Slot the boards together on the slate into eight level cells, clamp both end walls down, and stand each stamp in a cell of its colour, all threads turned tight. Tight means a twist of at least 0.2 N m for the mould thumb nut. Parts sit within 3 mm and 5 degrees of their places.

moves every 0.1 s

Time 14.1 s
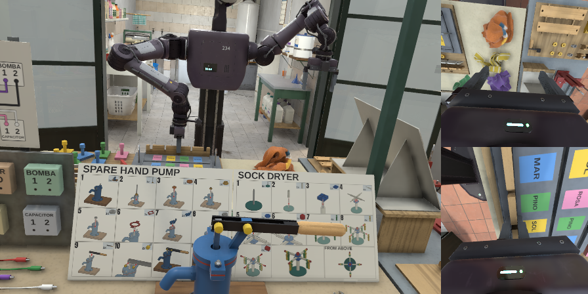C520 R463656645500600500510500400012e399550633 L608567625500600500600500509110e608487700

R499501500500500500500
hold
hold
hold
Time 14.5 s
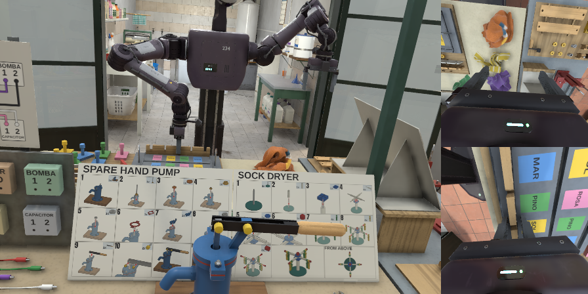C520 R463656645500600500510500400027e399550633 L608567624500600500600500509110e608487700

R499494502
R499482501
R501470495500500500496
R505463485
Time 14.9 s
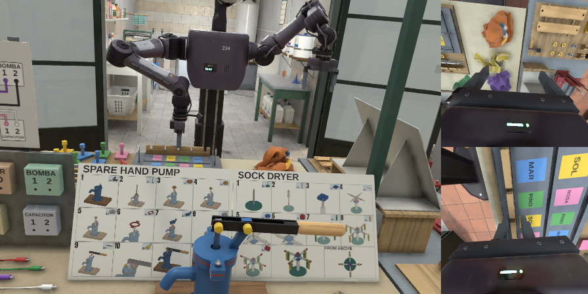C520 R463647643500600500510500400027e398546633 L608566625500600500600500509110e608487700

R508468472
R511485457
R514498448e516491490
R515502446
